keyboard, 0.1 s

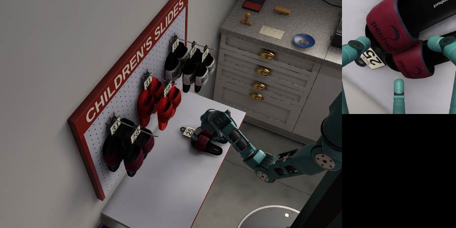R 142 1393 972, -20 98 10, 4 11 -99, 89, tips 0 -53 153, 46 27 153, -44 25 153. Camera 1444, -1 79 62, 100 1 0

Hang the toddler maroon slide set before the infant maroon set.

> f5 thumb 0 -4 0 index 5 2 0 middle -6 4 0
